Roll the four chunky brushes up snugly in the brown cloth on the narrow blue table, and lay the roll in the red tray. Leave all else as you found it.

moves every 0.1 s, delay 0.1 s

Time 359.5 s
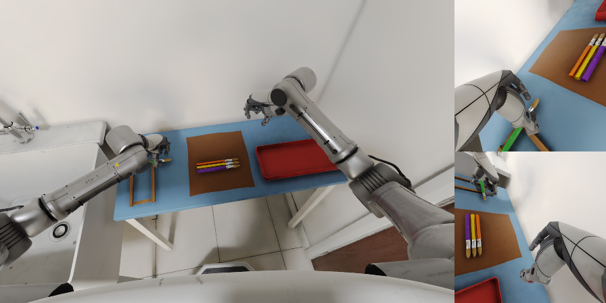C556 R525646385500600500419500558029t513519634i516582635m507547580r489543571e589614299 L433674358502599487478488403017t516472622i518426624m507453580r489456571e378611267 E497556

L455501495496470504500e499505488
L464501495497476503500
L475500496498483502500
L488500498
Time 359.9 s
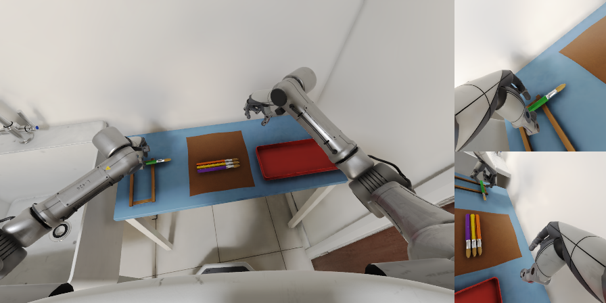C556 R525646386500600500419500558029t513519634i516582635m507547580r489543571e589614299 L416674356504599484516483403017t516472622i518426624m507453580r489456571e377613261 E497556

L497500499499497501500
hold
hold
L500499499
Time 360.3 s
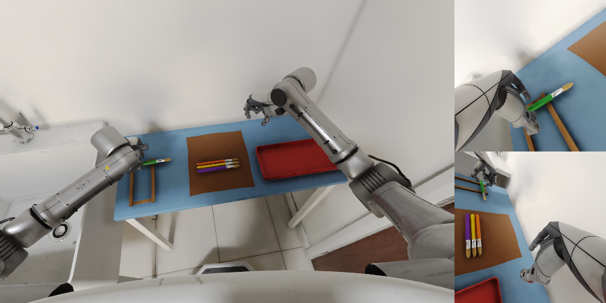C556 R525646386500600500419500558029t513519634i516582635m507547580r489543571e589614299 L414674356504598483521482404017t516472622i518426624m507453580r489456571e377614261 E497556

hold
L500503499t500497500i500503500
L501509499t501495500i500505500
L501514499
L501515499t501495500i501505500
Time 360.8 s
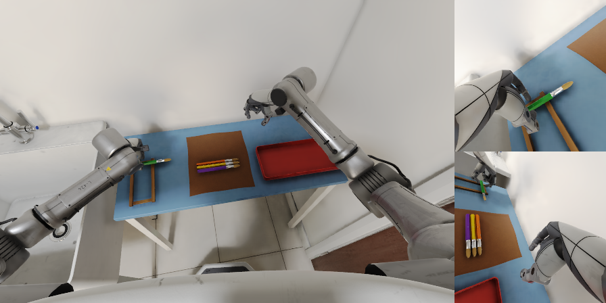C556 R525646386500600500419500558029t513519634i516582635m507547580r489543571e589614299 L414677356504598483520482404012t516469622i518430624m507453580r489456571e377614260 E497556

L501511499t501495500i501505500
L501505499t501495500i501505500
Lt501495500i500505500
Lt501495500i500505500
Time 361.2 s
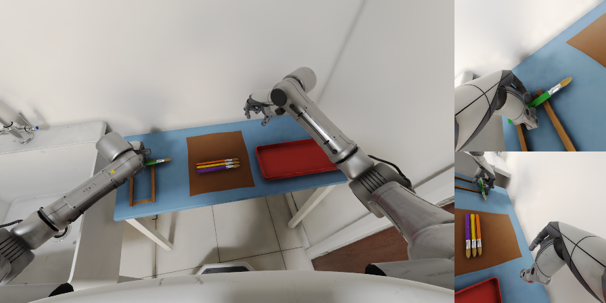C556 R525646385500600500419500558029t513519634i516582635m507547580r489543571e589614299 L414681356504598483520482404003t517464622i519435624m507453580r489456571e379616260 E497556

Lt500499500i500502500
Lt500498499i500503498
Lt500495498i501505497m500500497r500500498
Lt500492497i501507496r500500497
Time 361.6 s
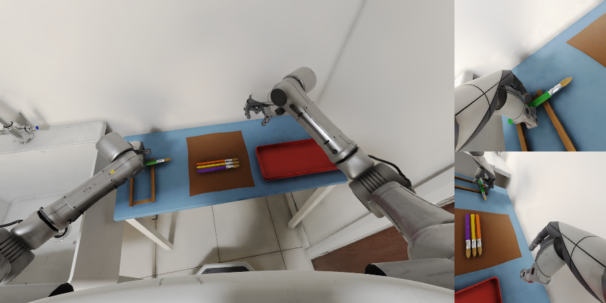C556 R525646386500600500419500558029t513519634i516582635m507547580r489543571e589614299 L414681356504598483520482404001t518462622i519437624m507453580r489456571e379616260 E497556

L500495499t500492497m500500496r500500497
L500487499t500492497i501506498m500500497r500500497
L506481499501500500500t500492497m500500497r500500497
L516478498501500499500t500493498m500500497r500500497
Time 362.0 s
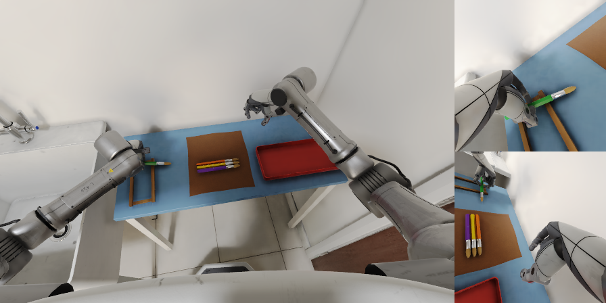C556 R525646385500600500419500558029t513519634i516582635m507547580r489543571e589614299 L414678356504598483521482404000t518461622i519438623m507453575r489456567e378615260 E497556

L531483497502500498500t500493498m500500497r500499497
L548490498503499496500e520512507
L559497497504499495500t500493497m500500497r500499497e528518508
L563498497504499495500e533520507
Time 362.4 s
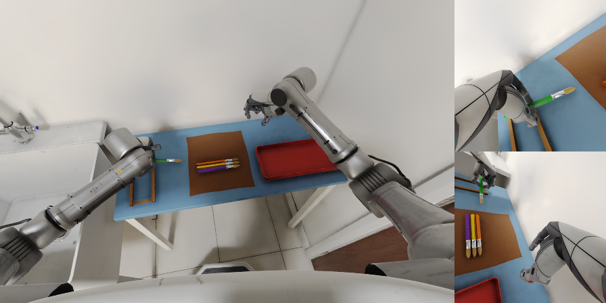C556 R525646386500600500419500558029t513519634i516582635m507547580r489543571e589614299 L429672356508599486521485403000t518461622i519438623m507453572r489455564e382618261 E497556

L562499496504499495500t500493497m500500497r500499497e535520507
L562499496504499495500e537518507
L562499496504499495500t500493497m500499498r500499499e539517506
L562498497505499495500e540516506
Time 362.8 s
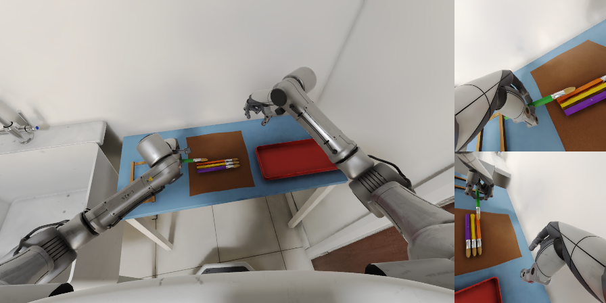C556 R524646386500600500419500558029t513519634i516582635m507547580r489543571e589614299 L455672355515599492521489403000t518461622i519438623m507453569r489454561e396626263 E497556

L560500496505499495500e540514505
L556503496504499495500t500493497m500499499e538512503
L542508497503499496500t500493497e530508501
L524514498t500493497
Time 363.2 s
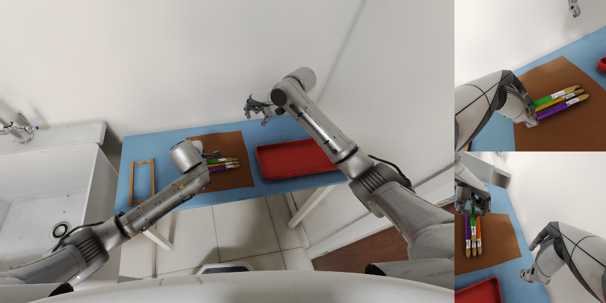C556 R524646386500600500419500558029t513519634i516582635m507547580r489543571e588614299 L479673354521598498522493403000t518461622i519438623m507451568r489454561e412632265 E497556

L508516499t500493497
L501513499t500493497
L499507499t500493497
L499503499t500493497
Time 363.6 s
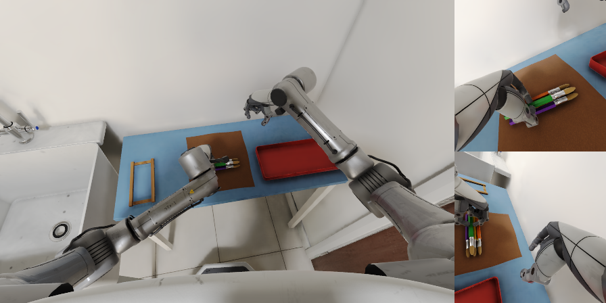C556 R524646386500600500419500558029t513519634i516582635m507547580r489543571e588614299 L483679354522597499522494403000t518461622i519438623m507451567r489454561e417633264 E497556

Lt500493497
Lt500493497
Lt500493497
Lt500493497
Lt500496499i501503499
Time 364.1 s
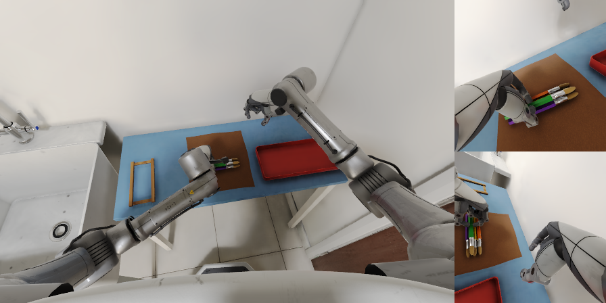C556 R524646386500600500419500558029t513519634i516582635m507547580r489543571e588614299 L483679354522597499522494403000t518461622i519438623m507451567r489454561e417634264 E497556

L500498499t500500501i500501500
Lt500501500i500499500
L500498499
L499493499t500501499i500498500
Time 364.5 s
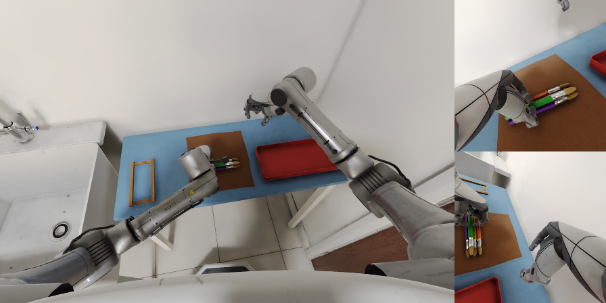C556 R524646386500600500419500558029t513519634i516582635m507547580r489543571e588614299 L483679354522597499522494403001t518462623i519437623m507451567r489454561e417634264 E497556

L499485499t500502500
L499480497501503501500t499505500i499495500m500501502r500501502
L499480494501508502500t499508500i499492500m500501506r500502505
L499483491502516505500t499509500i499491500m500500507r500503507e479490511
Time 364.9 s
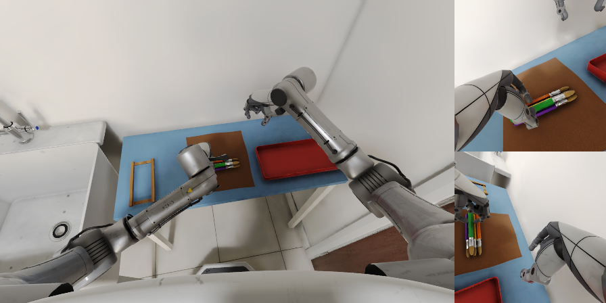C556 R524646386500600500419500558029t513519634i516582635m507547580r489543571e588614299 L483673353522598499520495402006t517465622i519434623m507452568r489454562e416633264 E497556

L498487489503523507500i499494500m500500506r500502507
L498491488503528509500m500500506r500500505
L498492486503529509500m500501505r500500503
L498492486503528508500m500501504r500500502
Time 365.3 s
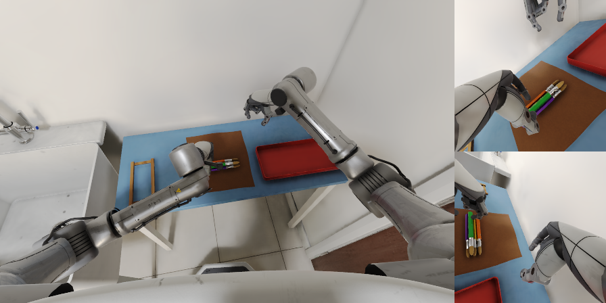C556 R524646386500600500419500558029t513519634i516582635m507547580r489543571e589614299 L482669349510599498487499401017t516472622i517426623m507452577r489457570e406628268 E497556

L497492487503525507500
L498495490502519506500e481483513
L499497495e490490509
hold
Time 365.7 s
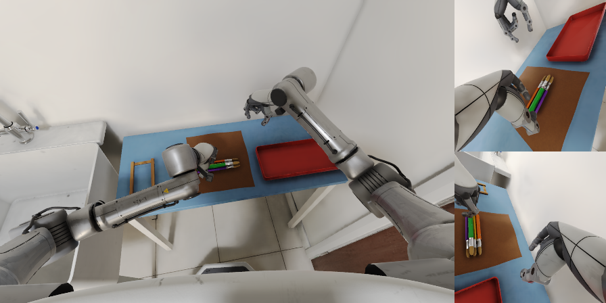C556 R525646386500600500419500558029t513519634i516582635m507547580r489543571e589614299 L481667345500600500457500410017t516472622i517426623m507453579r489457571e396622273 E497556

Lm500500501
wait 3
L501500499
hold
hold
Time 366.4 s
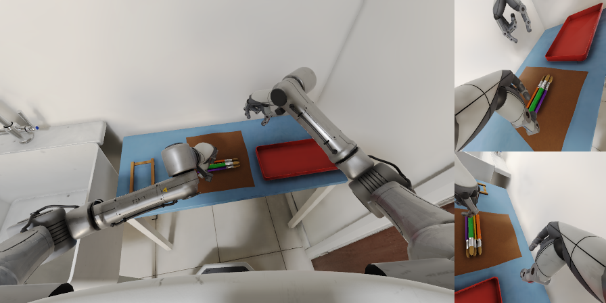C556 R524646386500600500419500558029t513519634i516582635m507547580r489543571e589614299 L481666345500600500457500410017t516472622i517426623m507453580r489457571e395621274 E497556

hold
Lt500501501i500498502
Lt498507507i498490508
Lt496520512i498476512
Lt494531510i499471509
Lt495529504i501476503
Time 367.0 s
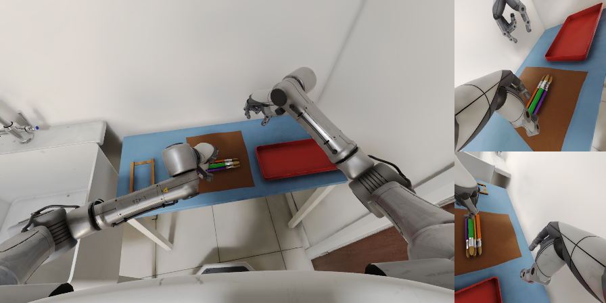C556 R524646386500600500419500558029t513519634i516582635m507547580r489543571e589614299 L481667344500600500457500410030t514480629i515415632m507453580r489457571e396621274 E497556

Li501486499
Li501493499
Lt499504499
hold
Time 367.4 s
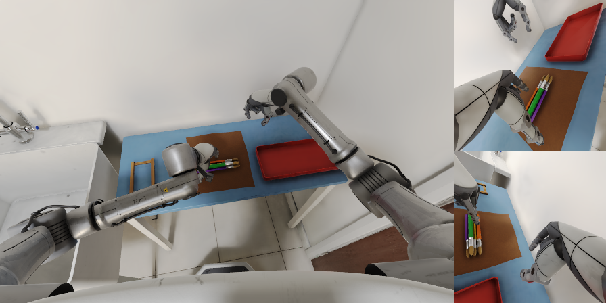C556 R524646386500600500419500558029t513519634i516582635m507547580r489543571e589614299 L481667344500600500457500410071t509508633i516389635m507453580r489457571e396621274 E497556

hold
R499502491500498500500 L497500495500506500500t501494501i500503501
R498506482500495500500 L494501491500511500500t502490501i500506501
R497513470500490500500 L492502488500514500500t502488501i500509501
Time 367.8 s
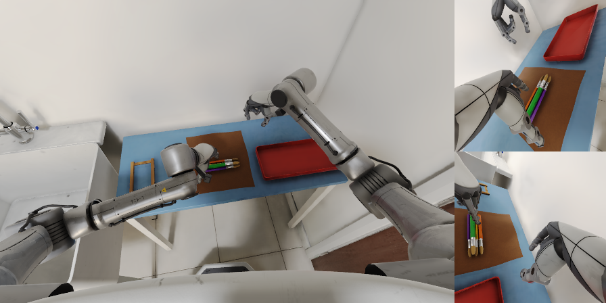C556 R524647383500600500418500557029t513519634i516582635m507547580r489543571e589614298 L480667343500600500452500412069t509507634i517390635m507453580r489457571e394620274 E497556

R496517461500487500500 L492503487500515500500t502489500i500510500
R496520454500486500500 L493503487500515500500t502490500i500510500
R495520452500485500500 L493503488500515499500t502490500i500510500
R495521452500484500500 L492502489500515499500t502490500i500510500
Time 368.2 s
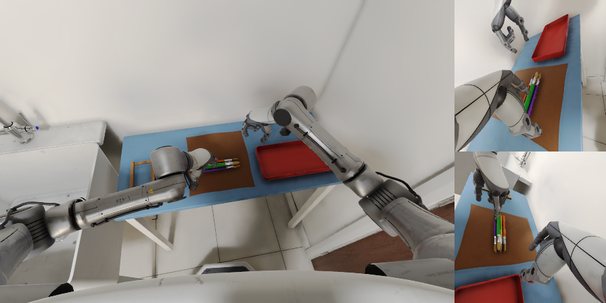C556 R523655368500600500409500541029t513519634i516582635m507547580r489543571e594618290 L477668339499600500435500424049t511493634i517403636m507453580r489457571e387615274 E497556

R495521453499484500500 L492502488500515500500t502490500i500510500
R495522452499484500500 L493503488499515500500t500497500i499510500
R496521454499485500500e508507478 L493503488499515500500t500498500i499504500
R495521460499487500500 L492503489500515500500t500499500i500504500
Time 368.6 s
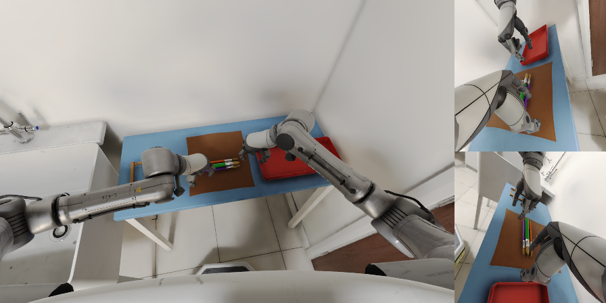C556 R521664348501600501402501520029t513519634i516582635m507547580r489543571e600621280 L474670334500600500420500440033t513484634i516416636m507453580r489457571e379608275 E497556

R493521469499489500500 L493503488500515500500t500499500
R492519479499493500500 L494505489499514499500t500498500
R492518487 L494507491499512499500t500500499i500502500
R493515494 L496509494500508500500t500495500i500506499m500500498r500500499
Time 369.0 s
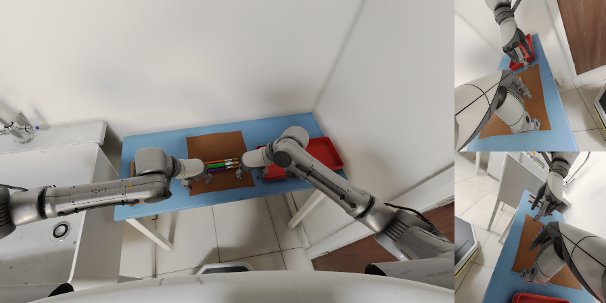C556 R518672337501600500400501507029t513519634i516582635m507547580r489543571e601624273 L472672330500600500410500457031t513483634i516418636m507453580r489457571e374601279 E497556

R494512496 L498509496t500498500i500500499m499500500r500500501
R497506498 L500509497i500498500
R499502499 L500509498m500500501r500500501
L500505499
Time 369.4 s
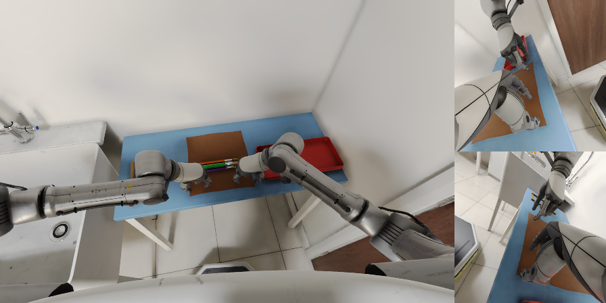C556 R516677336501600500400501507029t513519634i516582635m507547580r489543571e598625272 L471676329500600500407500462028t514480634i517419635m506453580r489457572e374600279 E497556

hold
hold
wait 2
R500504499t500503501i500496500 L500504499t501496500i500504500
R500508500t501505501i500495500 L500509499t501495500i500506500
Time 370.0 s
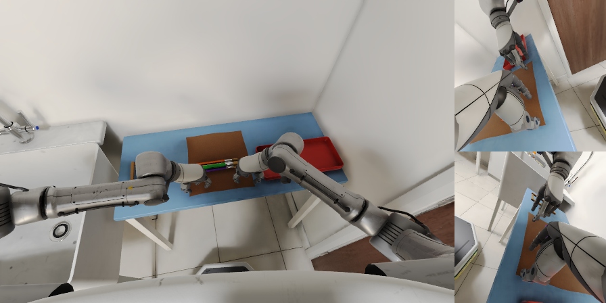C556 R516677336501600500400501507029t513519634i516582635m507547580r489543571e598626272 L471677329500600500408500462029t514480634i516418636m507453580r489457572e374600279 E497556

R500511500i500495500 L500511500t501495500
R500509500t501505500i500495500 L500509500t501496500i500506500
R499505499t501505500i500495500 L501506500t501496500i500506500
R498502499t501505500i500495500 L502503499i500506500
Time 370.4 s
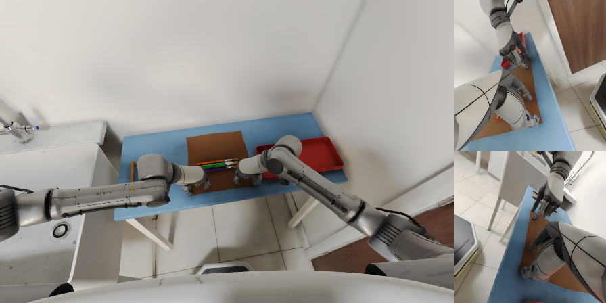C556 R516681336501600500400501507021t514524635i516577636m507547580r489543571e597626272 L471681329500600500408500462020t514475634i517424636m507453580r489457572e375602279 E497556

R497501499t501505500i500494500 L502503500t501496500i500506499
R497501499t501506500i500494500 L502503500t500496500i500507499
R497501499t501506500i500494500 L501503500t501496500
R498501499t501505500i500494500 L502503500t501495500
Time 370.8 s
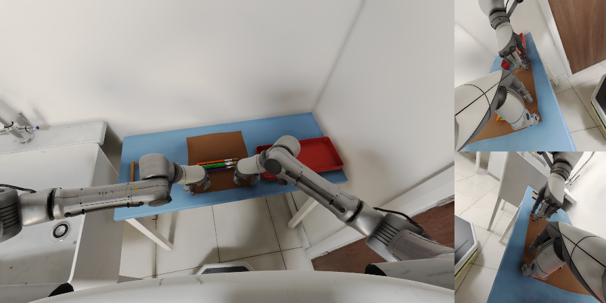C556 R514681336501600500400501507013t515530635i516571636m507547580r489543571e596626272 L472681330500600500408500462015t515473634i516430635m507453580r489457572e376603280 E497556

R498502499t501506500i501494500 L502503500t501495500i501504500
R498502500t501506500i501493500 L502502500t501495500
R498502500t501506500i501493500 L503503500t501495500i500504500
R498502499t501506500i501493500 L503503500t501495500i500504500
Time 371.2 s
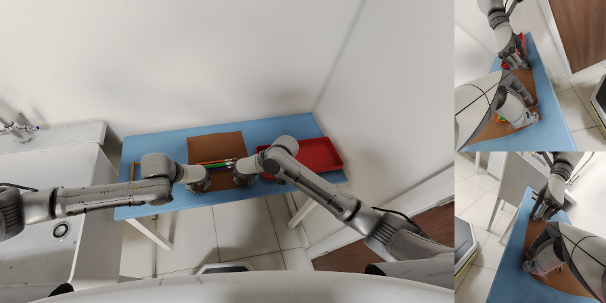C556 R513681337500600500400500507004t516536635i517565636m507547580r489543571e595627273 L473681330500600500408500462009t515469634i517434635m507453580r489457572e377603280 E497556

R499502499t501506499i501492499 L503503500t501494500i500504500
R499502499t501506500i501492499 L503503500i500504500
R498502499t501506499i501492498 L503503500t501493499i500504500
R498502499t501504499i501494498 L503503500t501493499i500505500
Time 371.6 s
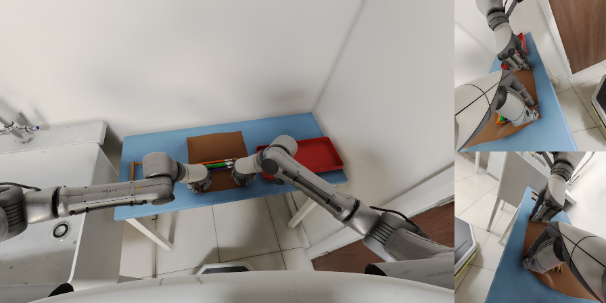C556 R512681337500600500400500507000t517539635i517560637m507547580r489543571e595627273 L474681331500600500408500462004t516466635i517439635m507453580r489457572e378603281 E497556

R498502499t501512496i502487496m500500498r500500498 L503503500i501505500
R498502499t502516495i503485495m500500496r500500497 L503503500t501496500i501504500
Rt502517494i503483494r500500497 Lt501496500i501504499
Rt502517494m500500497r500500497 Lt500500499i500504499
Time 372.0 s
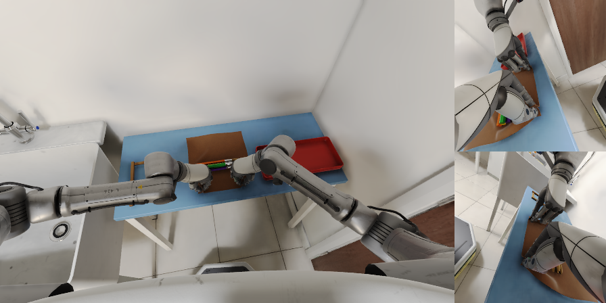C556 R511681337501600500400501507000t517541635i519556636m507547577r489543569e594627274 L475681331500600500408500462000t517462635i518444636m507453580r489457572e379604281 E497556

Rt502518494m500500497r500500497 Lt500500499i500504499
R500500499t502518494m500500497r500500497 L500502499
R500495501t502518494m500500497r500500497 L499496501i500502499
R499489504t502518494m500500497r500501497 L499490503t501494499i501505499m500500499r500500499
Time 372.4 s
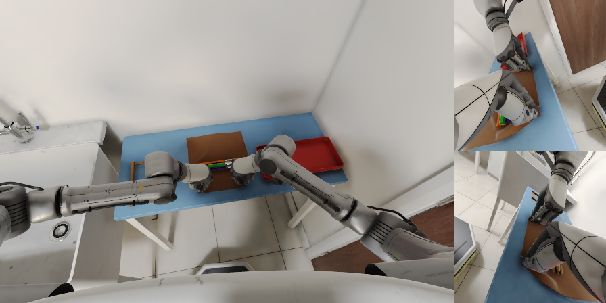C556 R511681337501600500400501507000t517541635i518556636m507547574r489543566e594627274 L475681331500600500408500462000t516463634i518445635m507453580r489457572e379604281 E497556

R499483508t502518494m500500497r500501497 L499483508t501488497i502510496m500500497r500500497
R499480510t502518494m500500497r500501497 L498480510t501485496i502514495m500500496
R499483510t502518494m500500497 L498483510t501486495r500500497e497483515
R498488508t502518494m500501498r500501498 L499488508t501485495m500500497r500500497e499487513
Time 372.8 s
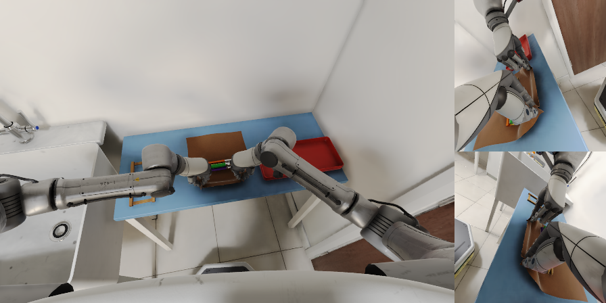C556 R510674340501600500400501507000t517541635i518556636m507547570r489545562e594625277 L474674334500600500408500462000t517462634i518446635m507453577r489457569e378600284 E497556

R499494505t502518494m500501498 L499494505t502483495i503515494m500500497r500500497e500493508
Rt502518494m500501499r500502499 Lt502482495m500500497r500500497e501498503
Rt502518494 L500499499t502482495m500500497r500499497
Rt502518494 Lt502483495m500500497r500499497
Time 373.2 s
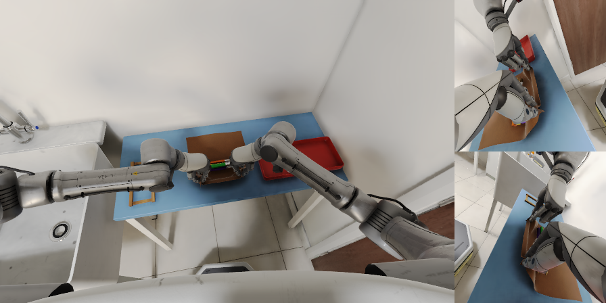C556 R510672342501600500400501507000t517541635i518556636m507548568r489546560e594624279 L474672336500600500408500462000t517461635i523447635m507453573r489457565e377597287 E497556

Rt502518494 Lt502483494i498515493m500500497r500499497
Rt502518494 Lt502483494m500500497r500499497
Rt502518494 Lt502483494m500499497
R499500499t502518494 Lt502483495r500499498
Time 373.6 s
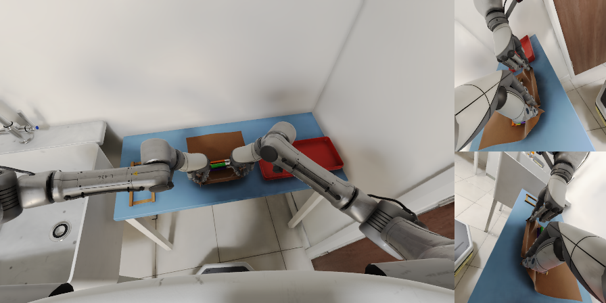C556 R510672342501600500400501507000t517541635i518556636m507548568r489547560e594624279 L474672336500600500408500462000t517460635i521445636m507453570r489455562e377597287 E497556

Rt502518494 Lt502483495i500517493r500498499
Rt502518494 Lt502484495m500499499
Rt502518494 Lt502484494
Rt502518494 Lt502483494
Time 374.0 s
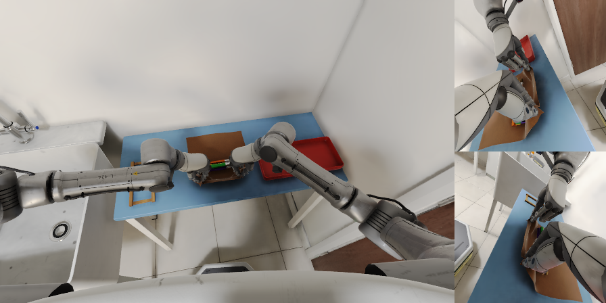C556 R510672342501600500400501507000t517541635i518556636m507548568r489547560e593624279 L474672336500600500408500462000t517461635i518446635m507451568r489453560e377597287 E497556

Rt502518494 Lt502483494
Rt502518494 Lt502482494
R500499500t502518494 L500498500t502482494
R499494506t502518494 L499494506t502482494
R498489513t502518494 L498489514t502482494
R497486524t502518494 L496486525t502482494
R495487532t502518494e486491526 L495487531t502482494
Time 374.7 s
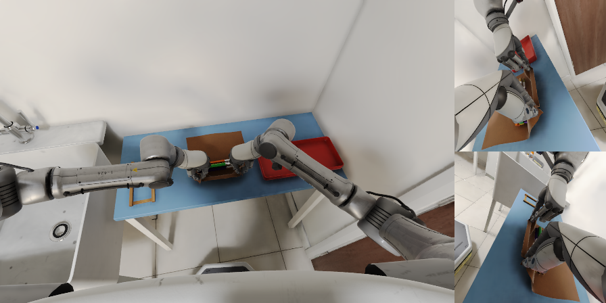C556 R509670345501600500400501507000t517541635i518556636m507548568r489547560e593623282 L473670339500600500408500462000t517461635i518446635m507451567r489453560e377595289 E497556

R494494535t502518494e482491526 L495494534t502482494
R494503532t502518494 L495503532t502482494
R496509527t502518494 L495510527t502482494
R497512522t502518494 L496512522t502482494
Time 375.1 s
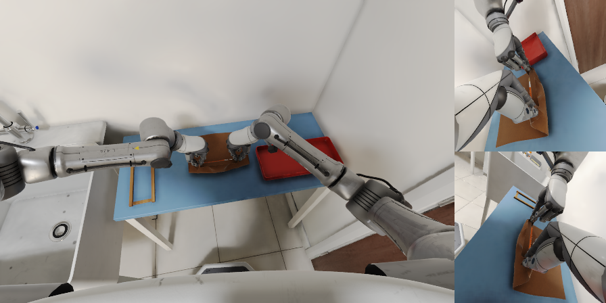C556 R507668358501600499400501507000t517541635i518556636m507548568r489547560e587620292 L471668352500600500408500462000t517461635i518446635m507451567r489453560e380588297 E497556

R497513516t502518494 L498513516t502482494
R498513511t502518494 L498513511t502482494
R499512508t502518494 L499512508t502482494
R499510506t502518494 L499510506t502482494
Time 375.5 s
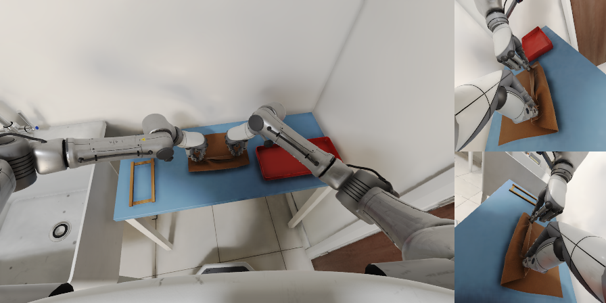C556 R506674366501600499400501507000t517541635i518556636m507548568r489547560e581618296 L470674360500600500408500462000t517461635i518446635m507451567r489453560e384588300 E497556

R500505503t502518494 Lt502482494
Rt502518494 L500501500t502482494
R501499499501500500500t502518494 Lt502482494
Rt502518494 Lt502482494
